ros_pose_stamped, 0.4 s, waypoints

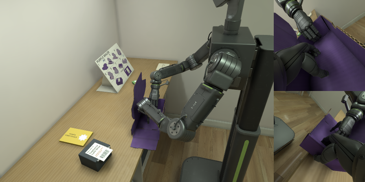R 422 -89 823, 1 -9 -100, -9 99 -9, 25, tips 13 25 103, 17 62 105, 3 63 104, -10 73 102, -23 60 92. L 440 48 815, 1 -1 -100, -23 97 -1, 60, tips 12 -2 104, 18 -75 105, 3 -75 105, -10 -76 102, -23 -77 91. Base. Camera 145 979 1629, 31 -79 -53, -94 -32 -7
right_pose: {position: {x: 0.4222, y: -0.0886, z: 0.8227}, orientation: {x: -0.044, y: 0.998, z: -0.043, w: 0.003}}
right_gripper: {position: 0.0250}
right_thumb: {thumb_x: 0.0133, thumb_y: 0.0245, thumb_z: 0.1034}
right_index: {index_x: 0.0173, index_y: 0.0616, index_z: 0.1048}
right_middle: {middle_x: 0.0033, middle_y: 0.0626, middle_z: 0.1045}
right_ring: {ring_x: -0.0101, ring_y: 0.0732, ring_z: 0.1019}
right_little: {little_x: -0.0228, little_y: 0.0603, little_z: 0.0916}
left_pose: {position: {x: 0.4396, y: 0.0478, z: 0.8145}, orientation: {x: -0.118, y: 0.993, z: -0.005, w: 0.003}}
left_gripper: {position: 0.0598}
left_thumb: {thumb_x: 0.0123, thumb_y: -0.0025, thumb_z: 0.1043}
left_index: {index_x: 0.0176, index_y: -0.0750, index_z: 0.1054}
left_middle: {middle_x: 0.0034, middle_y: -0.0748, middle_z: 0.1051}
left_ring: {ring_x: -0.0104, ring_y: -0.0762, ring_z: 0.1024}
left_little: {little_x: -0.0231, little_y: -0.0773, little_z: 0.0909}
base: {forward: 0.0000, left: 0.0000, turn_left: 0.000}

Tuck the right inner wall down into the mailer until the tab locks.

right_pose: {position: {x: 0.4233, y: -0.0917, z: 0.8202}, orientation: {x: -0.044, y: 0.999, z: -0.030, w: 0.001}}
right_gripper: {position: 0.0084}
right_thumb: {thumb_x: 0.0158, thumb_y: 0.0475, thumb_z: 0.0948}
right_index: {index_x: 0.0171, index_y: 0.0491, index_z: 0.1023}
right_middle: {middle_x: 0.0033, middle_y: 0.0560, middle_z: 0.1035}
right_ring: {ring_x: -0.0101, ring_y: 0.0677, ring_z: 0.1019}
right_little: {little_x: -0.0227, little_y: 0.0591, little_z: 0.0916}
left_pose: {position: {x: 0.4398, y: 0.0488, z: 0.8077}, orientation: {x: -0.120, y: 0.993, z: 0.001, w: -0.001}}
left_gripper: {position: 0.0594}
left_thumb: {thumb_x: 0.0124, thumb_y: -0.0055, thumb_z: 0.1046}
left_index: {index_x: 0.0176, index_y: -0.0759, index_z: 0.1054}
left_middle: {middle_x: 0.0014, middle_y: -0.0809, middle_z: 0.1072}
left_ring: {ring_x: -0.0104, ring_y: -0.0760, ring_z: 0.1024}
left_little: {little_x: -0.0227, little_y: -0.0777, little_z: 0.0908}
base: {forward: 0.0000, left: 0.0002, turn_left: 0.000}
